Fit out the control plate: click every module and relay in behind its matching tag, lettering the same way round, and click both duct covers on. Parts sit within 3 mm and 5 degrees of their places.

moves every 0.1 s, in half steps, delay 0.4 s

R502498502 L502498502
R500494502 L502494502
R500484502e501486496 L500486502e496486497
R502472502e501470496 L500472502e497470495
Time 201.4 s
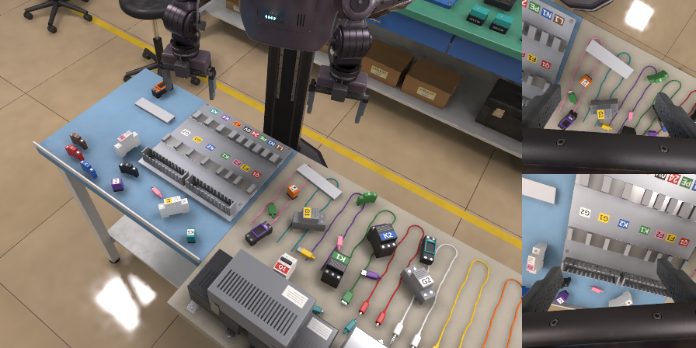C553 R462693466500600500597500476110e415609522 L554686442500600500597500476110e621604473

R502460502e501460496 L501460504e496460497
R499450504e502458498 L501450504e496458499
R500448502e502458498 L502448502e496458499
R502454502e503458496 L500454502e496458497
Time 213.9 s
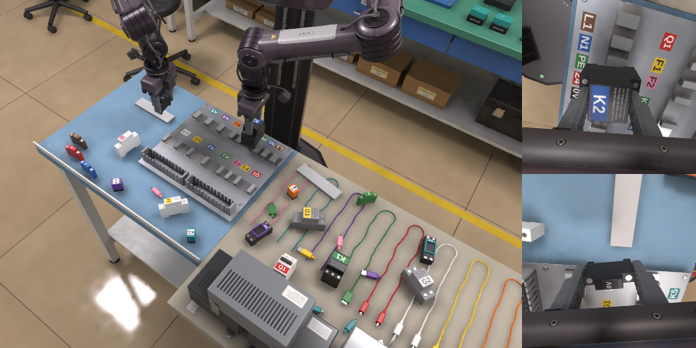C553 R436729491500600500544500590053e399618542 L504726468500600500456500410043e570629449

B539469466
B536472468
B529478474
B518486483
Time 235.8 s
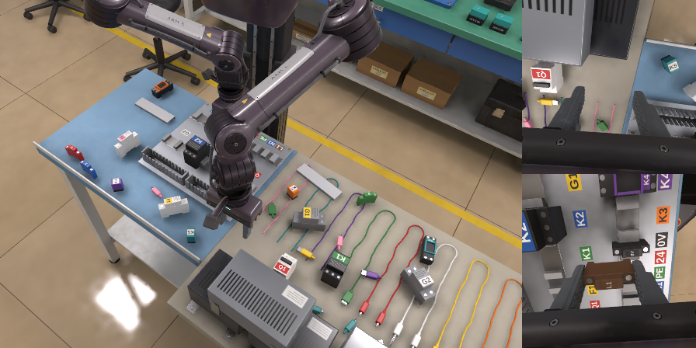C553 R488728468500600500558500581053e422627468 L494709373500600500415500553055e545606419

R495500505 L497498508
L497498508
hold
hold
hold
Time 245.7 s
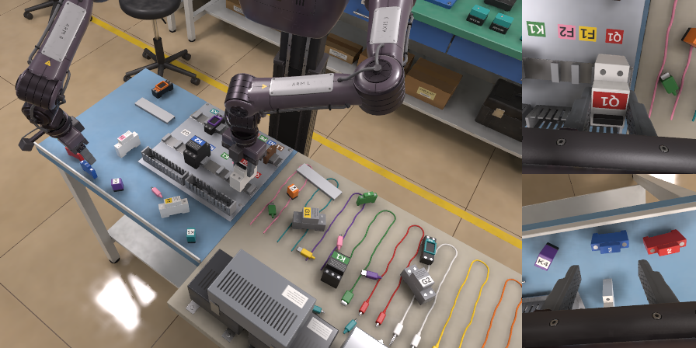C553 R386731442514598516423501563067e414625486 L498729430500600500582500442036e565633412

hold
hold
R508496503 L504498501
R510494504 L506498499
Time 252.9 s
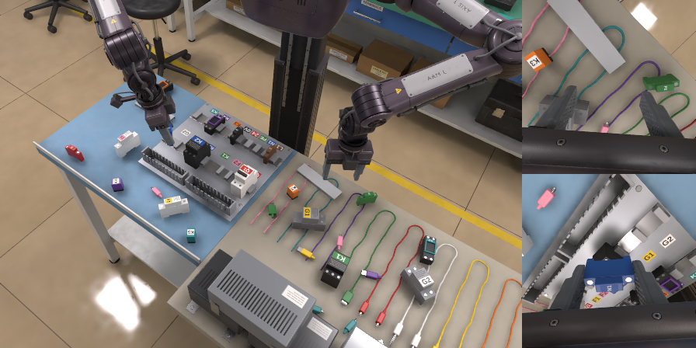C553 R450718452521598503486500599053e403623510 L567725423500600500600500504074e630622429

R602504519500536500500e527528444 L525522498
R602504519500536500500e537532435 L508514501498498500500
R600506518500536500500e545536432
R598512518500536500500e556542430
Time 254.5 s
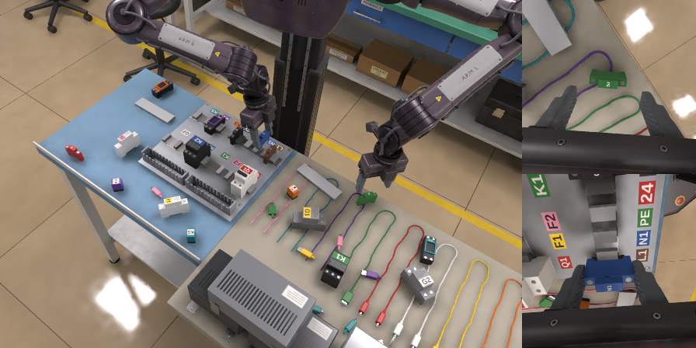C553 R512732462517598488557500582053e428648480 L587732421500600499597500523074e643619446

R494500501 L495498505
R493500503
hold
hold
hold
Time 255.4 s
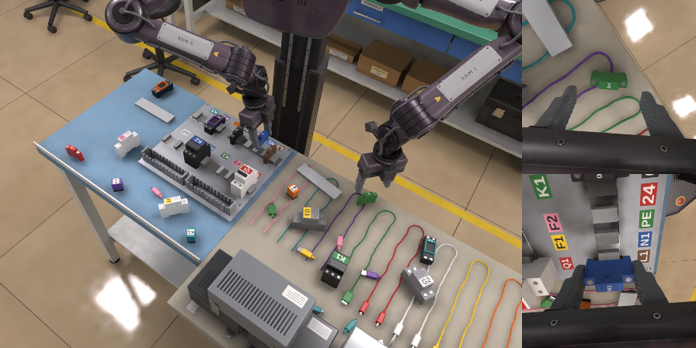C553 R512732461517598488557500582053e427648481 L587732421500600499597500523074e643619445

R500526502
R500522502
R499520504
R499518504
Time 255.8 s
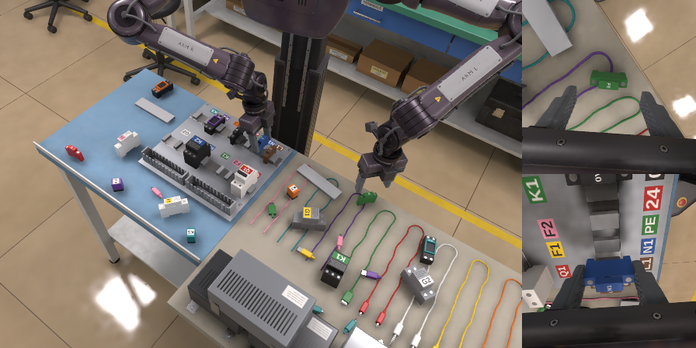C553 R512738462517598488557500582053e428650482 L587732421500600499597500524074e643619445

R500518502e505500497
R500524502 L498498502
R500528502
R500530502
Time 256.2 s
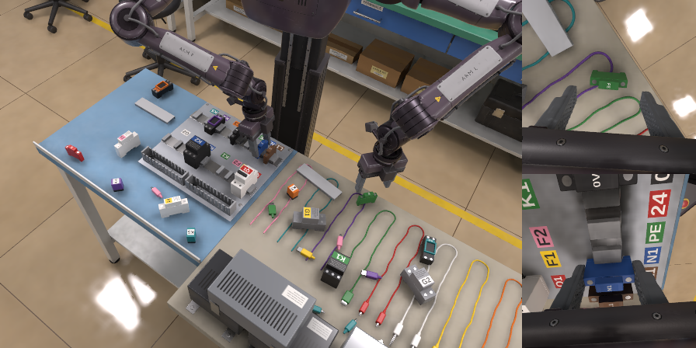C553 R512743462517598488557500582053e428652483 L587732421500600499597500523074e643619445

hold
hold
R499518504
R499508504 L500498500
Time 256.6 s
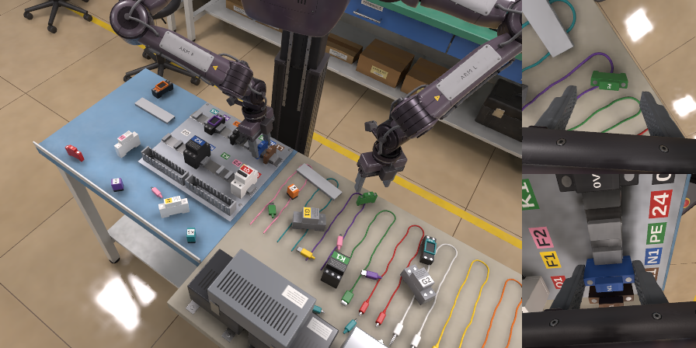C553 R511744461517598487557500582053e428651483 L587732421500600499597500523074e643619445

R499502504
R500496502
hold
hold
hold
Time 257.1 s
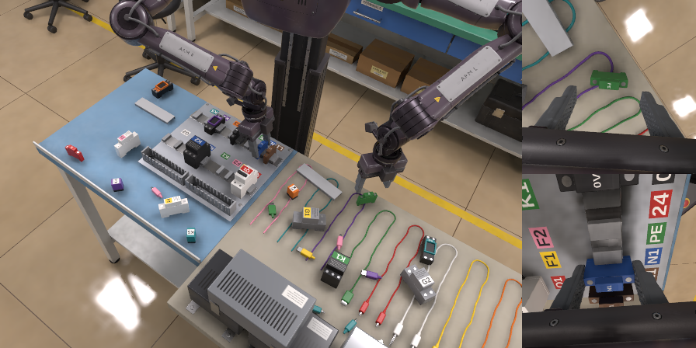C553 R511744461517598488557500582053e428652483 L587732421500600500597500524074e643619445

hold
R500496502500500500514 L500512502
L500526502
L500542502
L500552502
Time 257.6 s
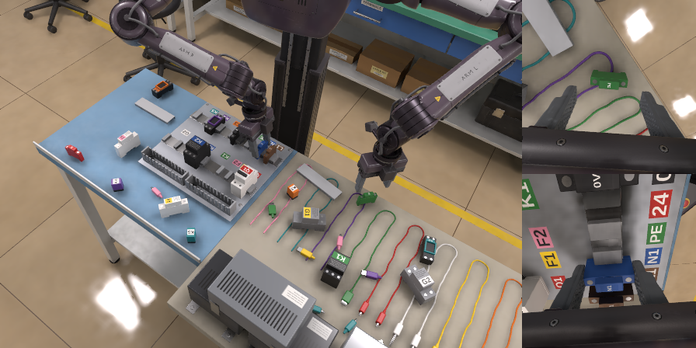C553 R511744461517598488557500582053e428652483 L587732421500600499597500524074e643619445

L499548504
L499536504500500500500
L500522502
L500512502500500500460
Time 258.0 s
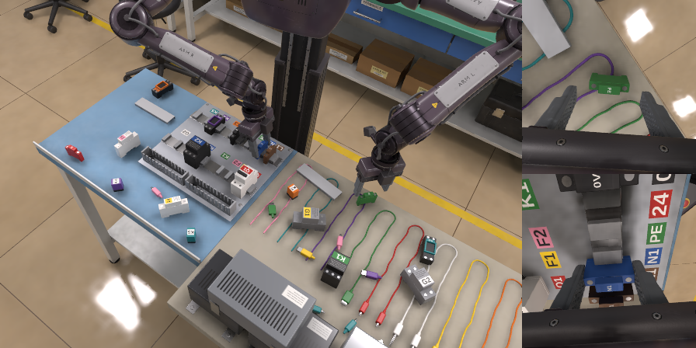C553 R511744461517598488557500582053e428652483 L587738421500600499597500524074e641621443

R499500504 L498504502500500500460
L499500504500500500460
hold
L500498502
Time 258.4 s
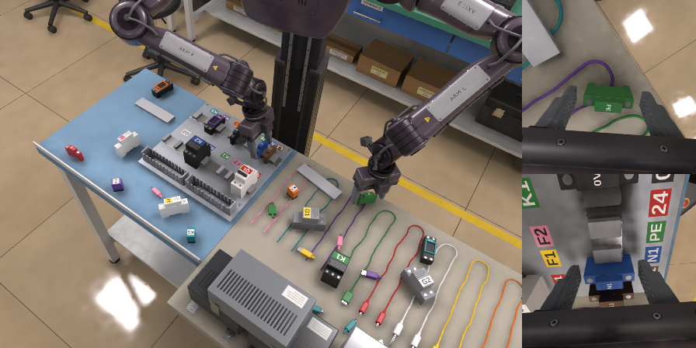C553 R512743461517598488557500582067e428652483 L587747421500600500597500524074e638624439

hold
hold
L500498502500500500460
L500498502500500500460
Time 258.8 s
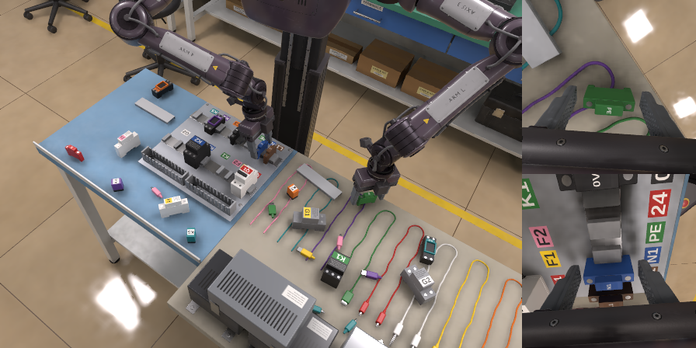C553 R512743462517598488557500582067e428652483 L587747421500600500597500523074e638625438

L500498502500500500490
R500498502 L500496502500500500490
R498486502 L500484502498500500490
R498470502500500500497 L497468504
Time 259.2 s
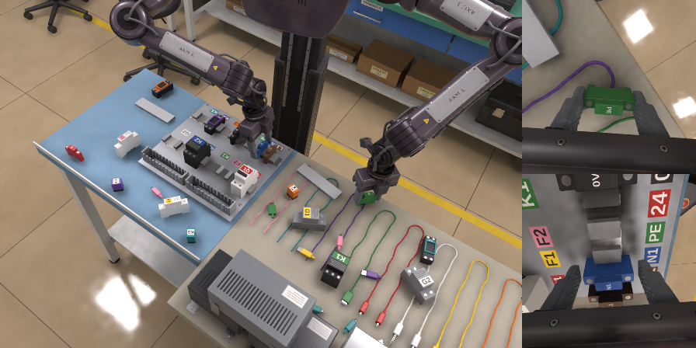C553 R512743462517598488557500582067e428652483 L587747421500600500597500523053e638625438

R493452503500496500500 L497446504500500500500
R483438505500486500500 L493428503500504500500
R459436505500464500500 L468424507500522500500
R434446507500442500500e446432522 L437430512500544498500
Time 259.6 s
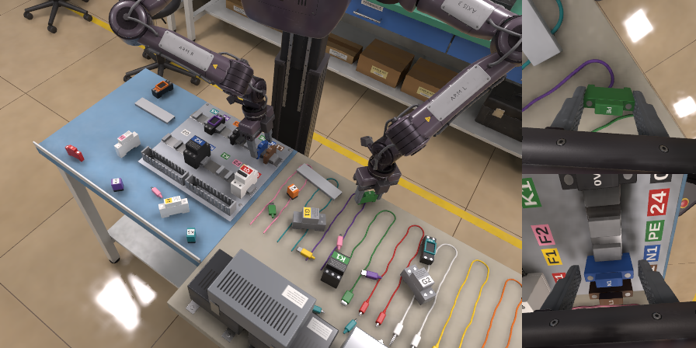C553 R511741461517598488557500582067e428651483 L587745421500600500597500523052e638624439

R420464507500432502500 L410452516500560498500e455506440
R416482507501430504500 L397476520500570498500e436512421
R416492507501428506500 L398492526500574498500e420518418
R416496507499426506500 L401500533500576500500e411520425
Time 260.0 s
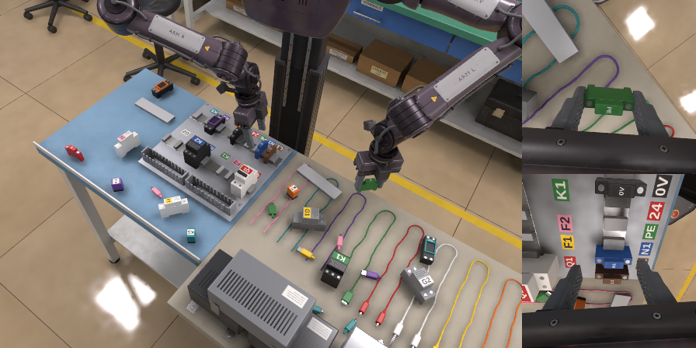C553 R505728462519598491539500592064e423644484 L582730422499600499599501512052e642620444

R418500509499428506500 L404500539500576502500e407518434
R418500509499428504500 L408500544502574500500e400518441
R416498509497428504500 L409502548502574500500e391518450
R414500506495428505500 L410502552500574500500
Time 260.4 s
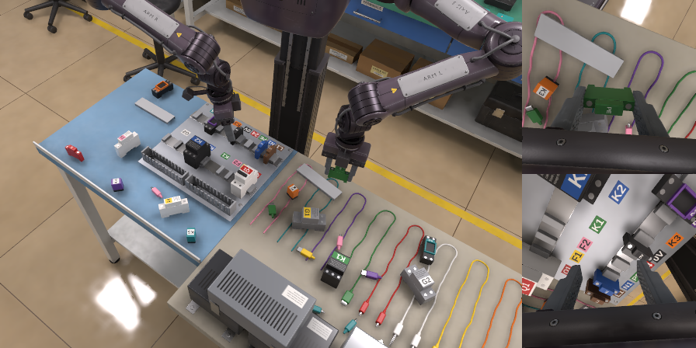C553 R486724463518598502486501599064e412631491 L560725426501600500591499458052e629623428

R414500504495428505500 L412500557500574500500
R416498505497426504500 L415500561500574500500
R416498505495426503500 L421500564500574502500
R416498503493428503500 L424500569500576502500e384508501
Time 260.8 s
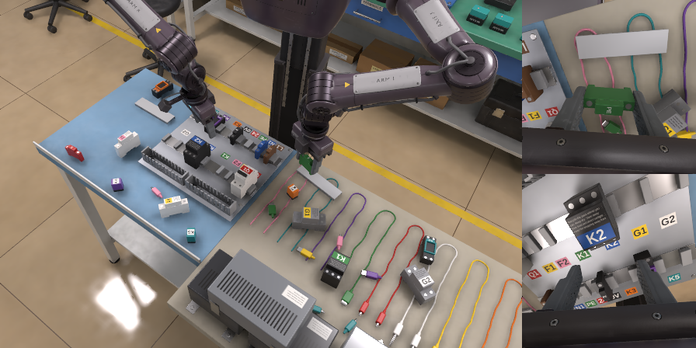C553 R468724464512599509436501577064e407624497 L540726436500600500553500415052e606627415

R418498503496428501500 L425502575500574502500e369486509
R418500503496426501500 L429504576500572500500e371482520
R418500503494426501500e491494543 L443514566500562500500e398498528
R419498501494428499500 L459528554500546500500
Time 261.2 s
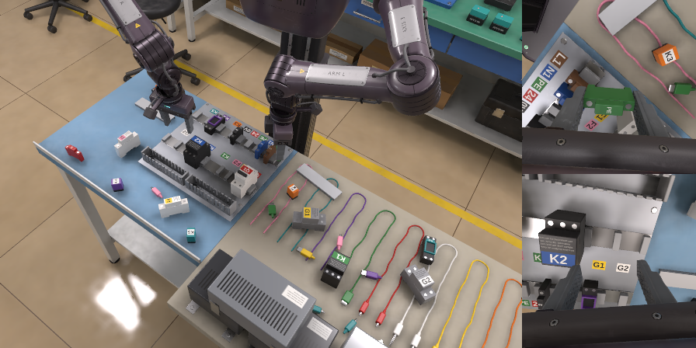C553 R448724465504599510405501531064e404619505 L521726449500600500497500400052e581631410

R421498501496428499500 L483534532500526500500
R425496500496428499500e496502540 L498528510e491514507
R435500500494436499500e496508536 L504516499502500502500e504508501
R445506501496448497500e500508524
